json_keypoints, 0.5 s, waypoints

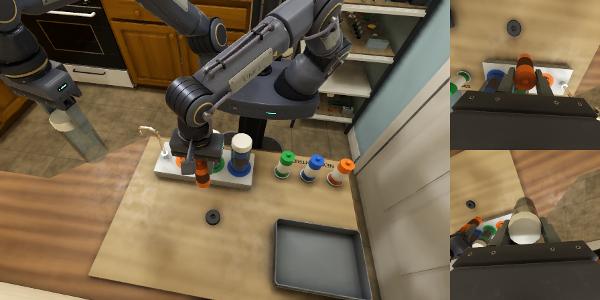R 558 -371 316, 0 0 -100, -22 -98 0, 56. L 529 -120 166, -1 0 -100, 1 -100 0, 38. Base. Camera 814 -12 660, -58 -9 -81, -17 98 1
{"right": {"points": [558.2, -371.5, 436.4, 566.1, -333.7, 316.5, 549.6, -408.2, 316.2]}, "left": {"points": [529.6, -119.4, 286.0, 529.0, -148.6, 166.1, 528.2, -90.5, 166.0]}, "base": [0.0, 0.0, 0.000]}

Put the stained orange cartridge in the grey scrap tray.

{"right": {"points": [558.1, -371.5, 436.7, 564.9, -338.5, 316.8, 550.6, -403.3, 316.5]}, "left": {"points": [592.1, 72.3, 279.9, 591.9, 48.1, 159.9, 591.1, 96.6, 159.9]}}
